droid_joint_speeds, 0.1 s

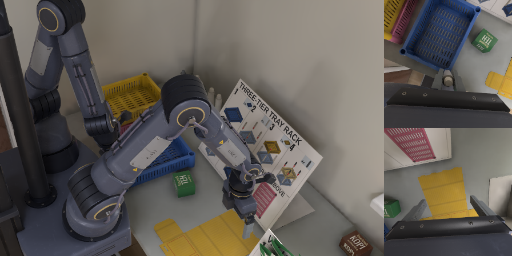R joints 0 33 -23 109 -12 34 -1, 418 -328 106, 0 0 -100, -15 -99 0, 110. L joints -68 40 -8 139 -62 28 136, 242 23 130, 33 10 -94, 28 -96 0, 22. Torso joints 512. Base. Camera -212 -965 1238, 43 61 -67, 83 -55 4

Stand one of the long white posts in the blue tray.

[0.00, 0.00, 0.00, 0.00, 0.00, 0.00, 0.00, 0.00, -0.01, 0.00, -0.01, 0.00, 0.00, 0.00, 0.01, 0.59, 0.000, 0.000, 0.000, 0.00]
